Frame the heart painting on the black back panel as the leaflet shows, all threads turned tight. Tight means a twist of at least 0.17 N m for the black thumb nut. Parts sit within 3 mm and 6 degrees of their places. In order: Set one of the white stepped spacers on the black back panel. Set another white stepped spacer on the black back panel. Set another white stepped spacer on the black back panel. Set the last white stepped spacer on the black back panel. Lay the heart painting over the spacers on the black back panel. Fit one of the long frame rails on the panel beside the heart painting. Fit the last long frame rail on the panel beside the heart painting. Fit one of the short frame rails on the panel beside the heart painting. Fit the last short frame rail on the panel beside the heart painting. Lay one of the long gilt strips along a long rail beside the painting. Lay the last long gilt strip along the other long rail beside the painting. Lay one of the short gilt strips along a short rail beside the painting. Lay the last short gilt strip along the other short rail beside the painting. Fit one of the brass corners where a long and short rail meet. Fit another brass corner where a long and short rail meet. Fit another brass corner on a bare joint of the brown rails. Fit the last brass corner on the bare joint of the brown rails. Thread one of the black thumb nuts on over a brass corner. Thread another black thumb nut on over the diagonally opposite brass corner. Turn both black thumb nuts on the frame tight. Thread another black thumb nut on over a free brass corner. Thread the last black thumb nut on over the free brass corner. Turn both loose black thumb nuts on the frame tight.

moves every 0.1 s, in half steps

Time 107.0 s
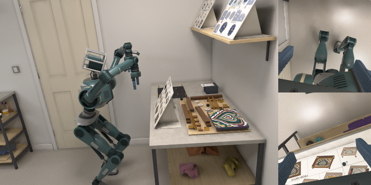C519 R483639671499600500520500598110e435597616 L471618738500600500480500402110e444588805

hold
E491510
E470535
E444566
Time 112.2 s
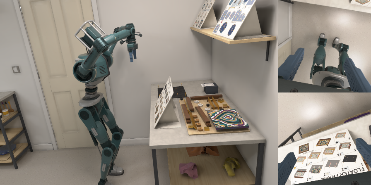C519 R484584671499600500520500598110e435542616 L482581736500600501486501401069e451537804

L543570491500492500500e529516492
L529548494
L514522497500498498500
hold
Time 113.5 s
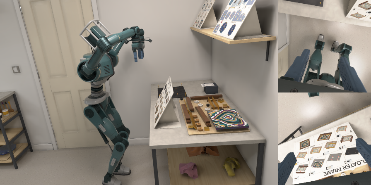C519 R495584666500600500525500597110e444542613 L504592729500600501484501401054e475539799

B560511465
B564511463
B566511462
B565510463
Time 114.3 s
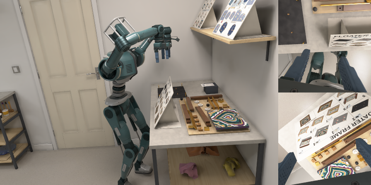C519 R535584640499600500544500590110e474542599 L557592700500600501465501406054e541539774

B526504485
B514502492
hold
hold
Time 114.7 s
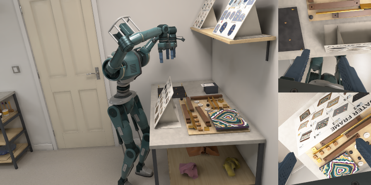C519 R540584635499600500547500588110e478542596 L563592695500600501462501408054e551539769

hold
hold
hold
hold
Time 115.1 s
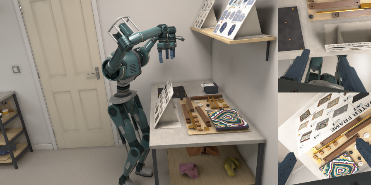C519 R539584635499600500547500588110e477542596 L563592695500600501462501408054e550539770

hold
L511522494500498500500
L527546486500496500500
L542576480500492500500
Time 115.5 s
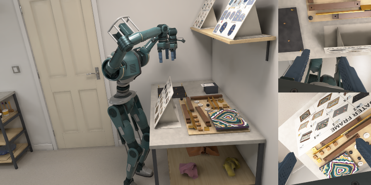C519 R539584636500600500547500588110e478542596 L565597694500600501463501407054e552541768

L552594475500490500500e532526467
L559608471500488500500e542538460
L563612469500488500500e551556459
L563614469499488498500e547560457
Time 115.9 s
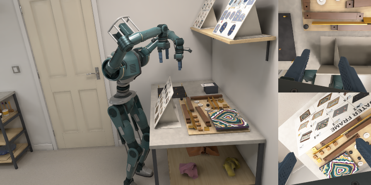C519 R539584636500600500547500588110e478542596 L577618688500600501471501404054e561549760

L564614471499488498500e541560453
L564612471499488498500e541572453
L563612469499488498500
L565616468499488498500
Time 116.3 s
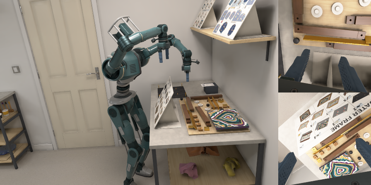C519 R539584636500600500547500588110e478542596 L590642681500600501479501402054e570564750

L565614468499488498500
L564612471499488498500
L560610473499490498500
L555608475500490500500
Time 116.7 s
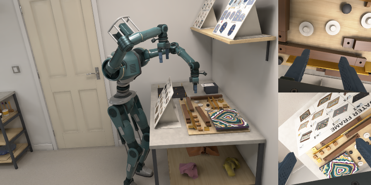C519 R539584636500600500547500588110e478542596 L603666675500600501487501401054e573581737

L545598478499492498500
L530578484499494498500
L518556491
L509528495
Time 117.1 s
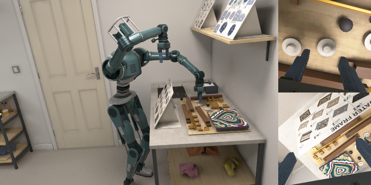C519 R539584636499600500547500588110e478542596 L610683671499600501492501400054e572596728

hold
hold
L500500500
L500502500
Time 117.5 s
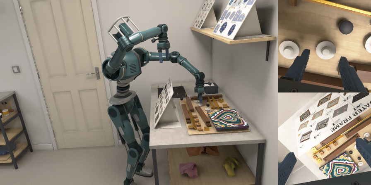C519 R539584636499600500547500588110e478542596 L611685671500600500492500400054e572597727

L501514497
L502526495
L503532496
L502530499
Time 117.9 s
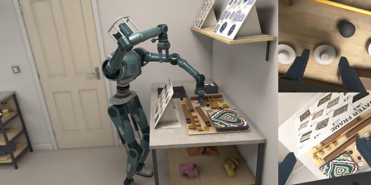C519 R539584635499600500547500588110e478542596 L611690671500600500492500400054e571600725

L500524500
L500516500
L500508500
L500504500
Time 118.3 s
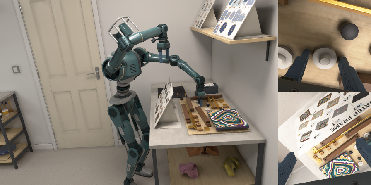C519 R539584636499600500547500588110e478542596 L611693671500600500492500400054e570603724

L500502500
L500500500498498501477
L500500500
L500500500500500500500
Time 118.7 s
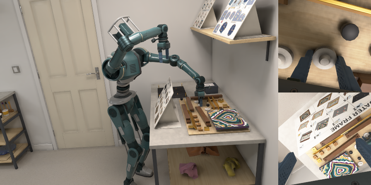C519 R539584636499600500547500588110e478542596 L611693671500600500493499400040e570603724

hold
hold
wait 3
L499474503e506470506
L498446510e512448523
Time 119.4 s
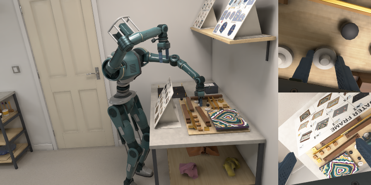C519 R540584636499600500547500588110e478542596 L611691671500600500492500400039e571601725

L489432540e520438568
Re500500500 L472438571e521440604
L462456604e514446629
L455476624e502466640
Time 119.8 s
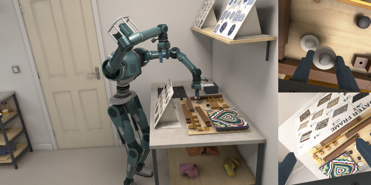C519 R539584636499600500547500588110e478542596 L606679684501600500492500400039e575588744

L450494633e488486644
L450498635e474502647
L450500637e458506647
L451502639e443516644
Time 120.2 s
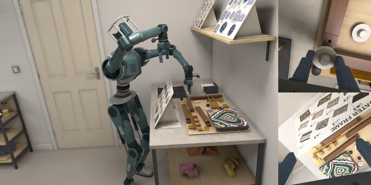C519 R539584636499600500547500588110e478542596 L596678713500600500492500400039e570587775

L452502636
L451504634
L454514626
L460526612
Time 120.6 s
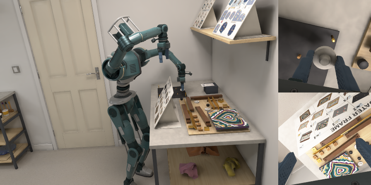C519 R539584636499600500547500588110e478542596 L587679741500600500492500400039e553591801

L473538578
L485542544
L495528516
L500514504
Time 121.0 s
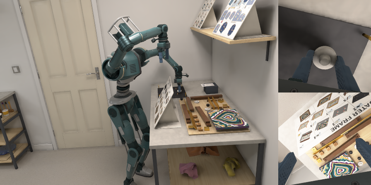C519 R539584635499600500547500588110e478542596 L583686753500600500492500400039e546593807

hold
hold
hold
L497500499
L493502499
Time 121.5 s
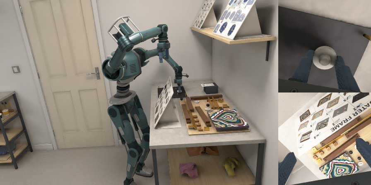C519 R539584636499600500547500588110e478542596 L583687753500600500492500400039e547593807

L489506501498498501500
L489506501
L489504501
L489504501
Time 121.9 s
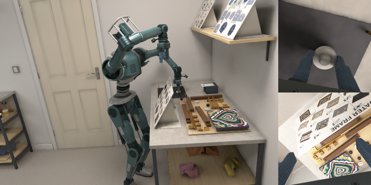C519 R539584636499600500547500588110e478542596 L580688753499600499493499400039e546593808

L489506501
L489506501e493506504
L491506500499500503500e492510502
L493508499e498506501
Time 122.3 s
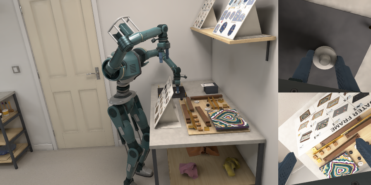C519 R539584636499600500547500588110e478542596 L578689753498600499493499400039e545595808

L497510499
L502510499
L500512500
L499512498
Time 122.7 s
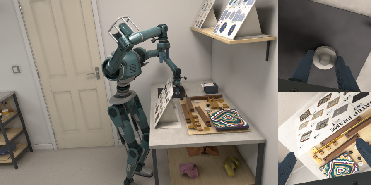C519 R539584636499600500547500588110e478542596 L578692753498600499493499400039e546595808

L499510498
L499508498
L499506498
hold
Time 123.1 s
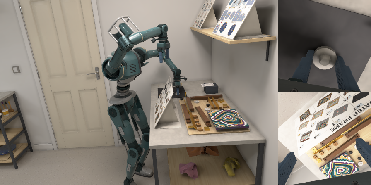C519 R539584636499600500547500588110e478542596 L578693753498600499493499400039e547595807

hold
hold
L499500498500500500513
hold
hold
